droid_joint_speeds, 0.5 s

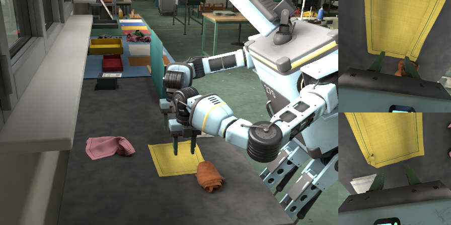R joints 103 14 -76 84 74 -98 -23, 535 -38 81, 1 0 -100, 100 0 1, 52. L joints 96 31 -67 95 72 -103 -32, 532 163 79, 0 0 -100, -100 0 0, 52. Torso joints 397. Base. Camera 792 1245 710, -17 -90 -40, -98 18 2

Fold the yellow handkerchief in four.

[-0.15, 0.03, -0.08, 0.08, -0.12, 0.11, 0.03, 0.53, -0.17, 0.20, -0.07, 0.18, -0.08, 0.16, 0.01, 0.55, 0.003, 0.000, 0.000, 0.000]
